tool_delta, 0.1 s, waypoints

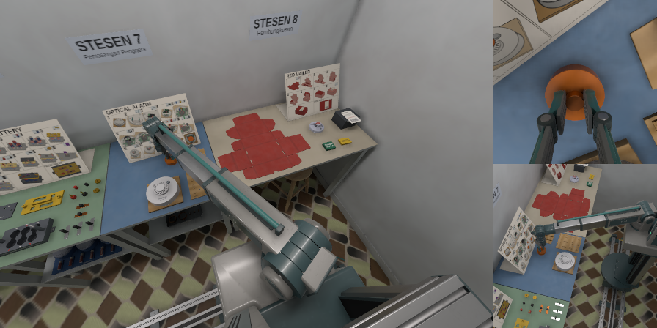R -436 792 630, 0 100 0, 99 0 -17, 20. Base. Camera 830, 0 81 59, 100 0 0

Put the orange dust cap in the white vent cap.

R500500470500500500489 B500499500
